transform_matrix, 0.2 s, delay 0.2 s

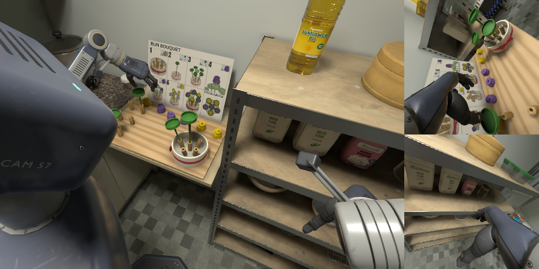R 421 -240 285, 9 14 -99, 98 -18 7, 96, tips 15 -12 123, 21 106 124, 4 106 125, -13 107 122, -28 104 102. L 422 526 192, 29 21 -93, -61 79 -1, 66, tips 15 -6 125, 24 -87 126, 7 -87 126, -10 -40 66, -21 -39 60. Base. Camera 97 -196 699, 47 50 -72, 75 -66 3
right matrix: 0.167 0.982 0.092 0.421 0.973 -0.179 0.144 -0.240 0.158 0.065 -0.985 0.285; gripper: 0.096; thumb: 0.015 -0.012 0.123; index: 0.021 0.106 0.124; middle: 0.004 0.106 0.125; ring: -0.013 0.107 0.122; little: -0.028 0.104 0.102
left matrix: -0.739 -0.611 0.286 0.422 -0.573 0.792 0.212 0.526 -0.356 -0.007 -0.934 0.192; gripper: 0.066; thumb: 0.015 -0.006 0.125; index: 0.024 -0.087 0.126; middle: 0.007 -0.087 0.126; ring: -0.010 -0.040 0.066; little: -0.021 -0.039 0.060
base: 0.000 0.000 0.000

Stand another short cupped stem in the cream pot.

right matrix: 0.167 0.982 0.091 0.421 0.973 -0.179 0.145 -0.240 0.159 0.065 -0.985 0.285
left matrix: -0.715 -0.615 0.331 0.410 -0.556 0.788 0.263 0.578 -0.423 0.005 -0.906 0.173
